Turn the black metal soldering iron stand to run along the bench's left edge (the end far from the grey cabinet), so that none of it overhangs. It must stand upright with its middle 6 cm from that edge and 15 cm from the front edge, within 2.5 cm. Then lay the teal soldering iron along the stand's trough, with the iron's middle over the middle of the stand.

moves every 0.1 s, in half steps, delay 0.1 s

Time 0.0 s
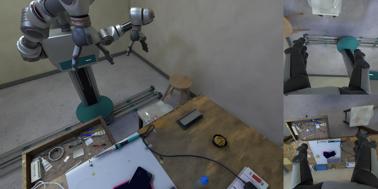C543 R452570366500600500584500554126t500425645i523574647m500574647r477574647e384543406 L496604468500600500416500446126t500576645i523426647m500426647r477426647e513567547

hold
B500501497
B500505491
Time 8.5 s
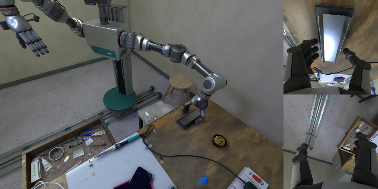C543 R366570402500600500589500454126t500425645i523574647m500574647r477574647e366543481 L581658365478597486555500416068t500544645i523458647m500458647r477458647e566599451

L500508502i500505500m500505500r500505500
L500506502i500505500m500505500r500505500
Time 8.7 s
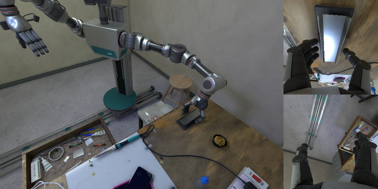C543 R366570402500600500589500454126t500425645i523574647m500574647r477574647e366543481 L581659365478597486555500417065t500542645i523460647m500460647r477460647e566599451

Lt500495500i500505500m500505500r500505500
Lt500495500i500505500m500505500r500505500
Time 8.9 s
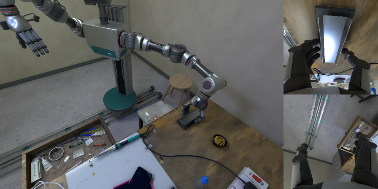C543 R366570402500600500589500454126t500425645i523574647m500574647r477574647e366543481 L581659365478597486555500416058t500540645i523463647m500463647r477463647e566600452

Lt500495500i500505500m500505500r500505500
Lt500495500i500505500m500505500r500505500
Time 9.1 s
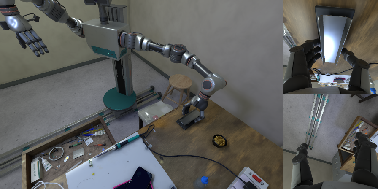C543 R366570402500600500589500454126t500425645i523574647m500574647r477574647e366543481 L581659365478597486555500416054t500537645i523466647m500466647r477466647e566600452

Lt500495500i500506500m500506500r500506500
Lt500495500i500506500m500506500r500506500
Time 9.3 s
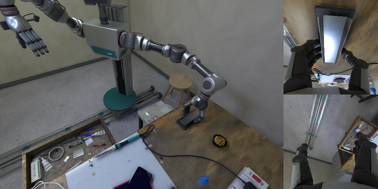C543 R366570402500600500589500454126t500425645i523574647m500574647r477574647e366543481 L581659365478597486555500416049t500535645i523468647m500468647r477468647e566600452

Lt500498500i500506500m500506500r500502500
Lt500500499i500506500m500506500r500500499
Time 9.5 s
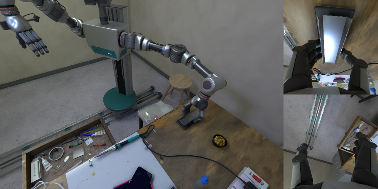C543 R366570402500600500589500454126t500425645i523574647m500574647r477574647e366543481 L581659365478597486555500416043t500533645i523473647m500472647r477470647e566600452

Li500506499m500501499
Li500506499
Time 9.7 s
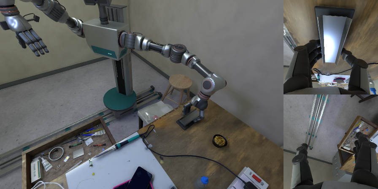C543 R366570402500600500589500454126t500425645i523574647m500574647r477574647e366543481 L581659365478597486555500416043t500534645i523475647m500473647r477470647e566600452

Lt500498500i500501500m500502500r500501500
Lt500493499i500502499m500505499r500503500
L500500500t500489498i500504499m500507499r500505499
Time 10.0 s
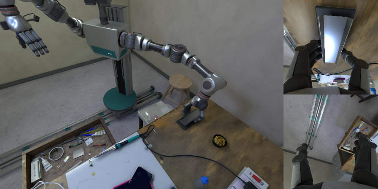C543 R366570402500600500589500454126t500425645i523574647m500574647r477574647e366543481 L581659365478597486555500417043t500534645i523476647m500473647r477470647e566600452

L502498500t500488497i500505498m500507498r500506499
L506484502i500505499
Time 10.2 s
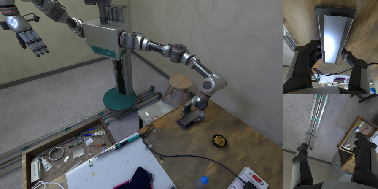C543 R366570402500600500589500454126t500425645i523574647m500574647r477574647e366543481 L581660365478597486555500417041t500533645i523476647m500474647r477471646e566600451

L512470505500498500500t500489498i500506498m500508498
L522468511500484500500t500490498r500506499
